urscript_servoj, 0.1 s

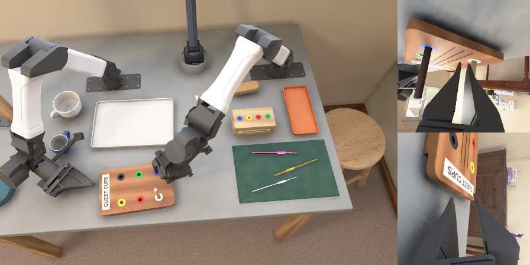R joints -30 33 111 15 20 24, 453 -337 37, 58 75 -33, 23 24 95, 28. L joints 41 40 75 22 74 -17, 467 -101 49, 31 -64 -71, 90 43 0, 9. Camera 800 -14 950, -47 1 -88, 7 100 -3
servoj([-0.5274, 0.5808, 1.9445, 0.2589, 0.3546, 0.4147]) # right
rq_move(161) # right
servoj([0.7175, 0.7042, 1.3103, 0.3848, 1.2890, -0.3002]) # left
rq_move(225) # left

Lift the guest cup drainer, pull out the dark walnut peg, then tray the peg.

servoj([-0.4948, 0.6138, 1.9429, 0.2349, 0.3556, 0.3783]) # right
servoj([0.7192, 0.7259, 1.3195, 0.3441, 1.2849, -0.3001]) # left
